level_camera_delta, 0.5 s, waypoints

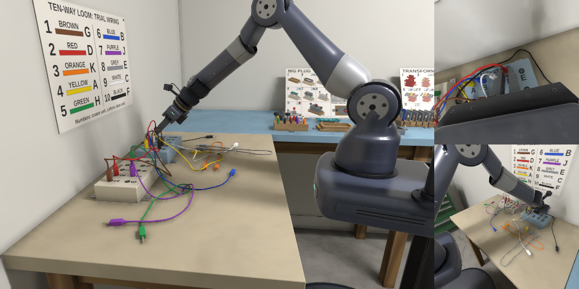R -219 267 972, -69 71 8, 13 1 99, 11. Base. Camera 349, 0 32 95, 100 1 0

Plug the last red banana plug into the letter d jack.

R500510501500500500489 B500500500
